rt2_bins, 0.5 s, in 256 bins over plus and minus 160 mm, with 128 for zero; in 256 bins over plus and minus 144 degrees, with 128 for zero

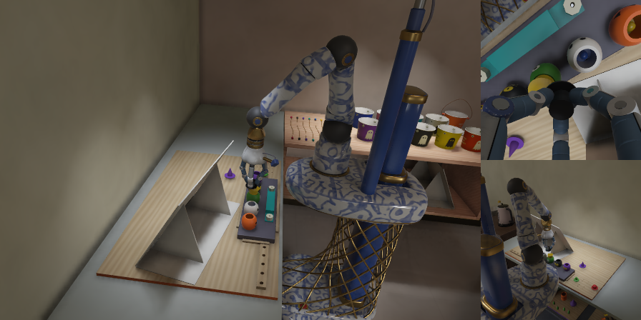R 359 172 144, 0 -1 -100, 90 44 0, 20, tips 0 -17 147, 16 10 146, -16 9 146. Base. Camera 309 1219 787, 8 -88 -47, -99 -12 6

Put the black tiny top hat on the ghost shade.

0 121 162 113 128 128 128 245 128 128 128 128 128 128 128 128 128 128 128 128
